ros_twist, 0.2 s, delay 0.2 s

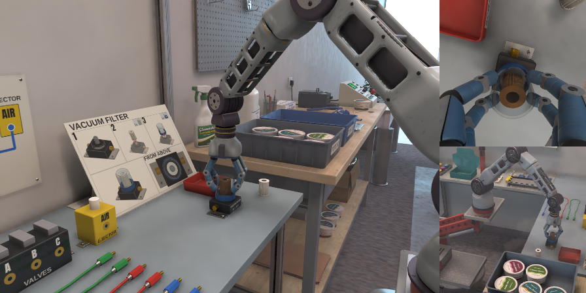R 836 -213 77, 0 0 -100, -96 -28 0, 39, tips 19 -27 146, 18 28 146, -18 28 146, -18 -28 146. Camera 387 584 451, 49 -83 -27, -86 -50 -1

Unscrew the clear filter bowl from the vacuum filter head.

twist: {linear: {x: 0.001, y: 0.001, z: 0.002}, angular: {x: 0.00, y: 0.00, z: 2.05}}
gripper: {position: 0.024}
thumb: {thumb_x: 0.000, thumb_y: 0.000, thumb_z: 0.000}
index: {index_x: 0.000, index_y: 0.000, index_z: 0.000}
middle: {middle_x: 0.000, middle_y: 0.000, middle_z: 0.000}
ring: {ring_x: 0.000, ring_y: 0.000, ring_z: 0.000}
